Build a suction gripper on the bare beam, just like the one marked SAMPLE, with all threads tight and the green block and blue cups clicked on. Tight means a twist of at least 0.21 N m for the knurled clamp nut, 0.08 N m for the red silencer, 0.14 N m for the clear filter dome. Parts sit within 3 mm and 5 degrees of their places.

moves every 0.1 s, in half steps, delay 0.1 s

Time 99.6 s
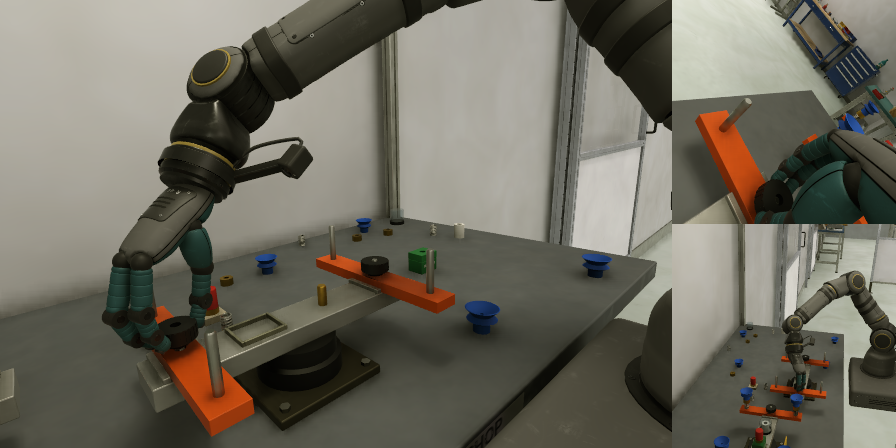C514 R465535322501600500432501426024t512521604i518557605m504558605e553455337

R500502503502626501500
R500500503502612501500
R500500503500596500500
R500500503499584502500
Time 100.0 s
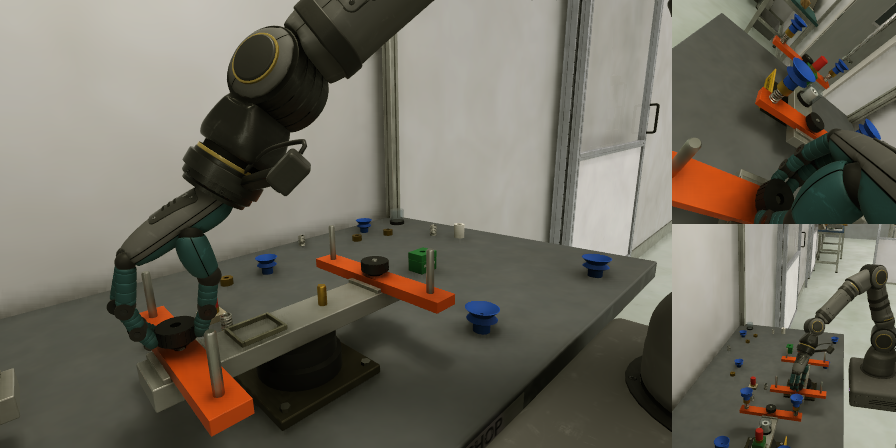C514 R465535322501600500401501487024t513522604i518558605m503558605e558448320

R500500503499578502500
R500500503500580500500e494500459
R499500504503586500500
R499500504503594500500
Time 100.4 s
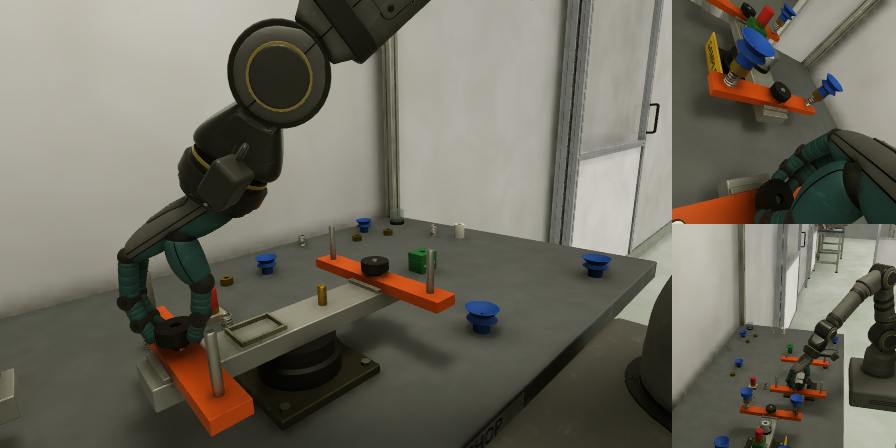C514 R465535322501600498405501531024t514522604i518558605m503559605e558448314

R498500506504610501500t500514496i500489497
R498500506504624501500
R498500506504636498500
R499500507503642500500
